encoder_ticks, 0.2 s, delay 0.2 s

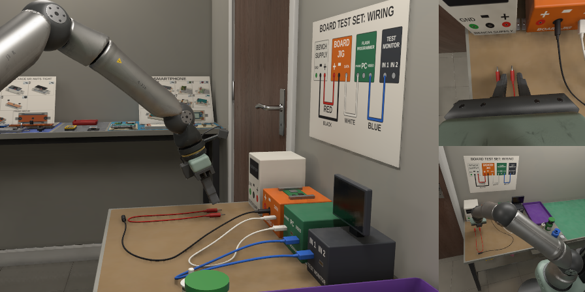R joints 27 53 -34 87 23 30 24, 432 -528 54, 1 -38 -93, -100 -4 0, 22. Torso joints 470. Camera -654 -332 365, 97 -19 -16, -19 -98 0
2354,2654,1664,3034,2314,2389,2326,22,470

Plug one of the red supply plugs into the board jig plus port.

2355,2667,1667,3034,2319,2379,2332,22,470
